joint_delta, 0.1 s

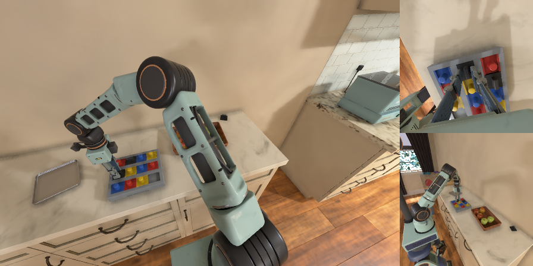R joints -14 45 39 88 -32 57 -29, 461 354 65, 1 1 -100, 100 1 1, 25. Torso joints 395. Base. Camera -1 110 637, 70 -22 -68, -30 -95 0

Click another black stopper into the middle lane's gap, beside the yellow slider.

R498503499495500506499503 B500500500
